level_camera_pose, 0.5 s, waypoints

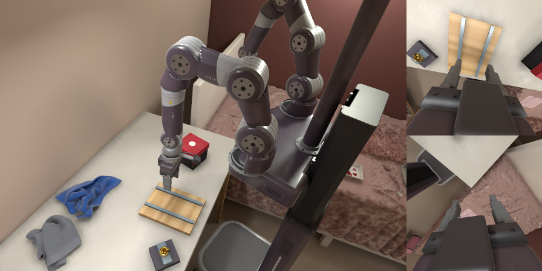R 225 640 1076, -1 100 -1, -51 0 86, 70. L -54 766 649, 0 100 0, 32 0 95, 58. Base. Camera 1676, 6 63 77, 100 -9 0
R556660519499600499449500586070 L487692412500600500532500595058 B500500500

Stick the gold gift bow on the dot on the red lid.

R557660519500600499449501586070 L487692389500600500437500578058
